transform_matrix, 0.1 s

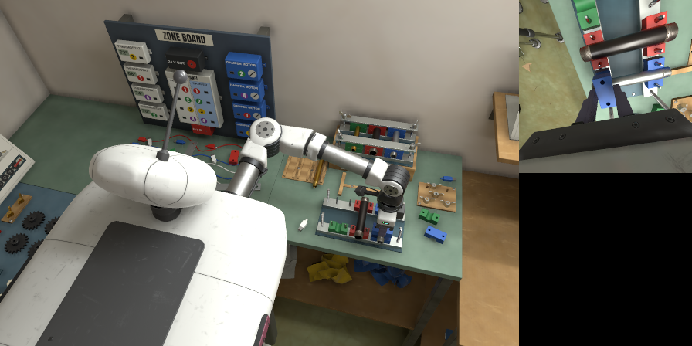R 555 -404 931, 0 -1 -100, 100 0 0, 29. Base. Camera -185 -329 2034, 60 24 -76, 29 -95 -8
matrix: 0.004 1.000 -0.002 0.555 1.000 -0.004 -0.008 -0.404 -0.008 -0.002 -1.000 0.931; gripper: 0.029
base: 0.000 0.000 0.000

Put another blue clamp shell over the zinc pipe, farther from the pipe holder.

matrix: 0.004 1.000 -0.002 0.555 1.000 -0.004 -0.008 -0.404 -0.008 -0.002 -1.000 0.923; gripper: 0.000
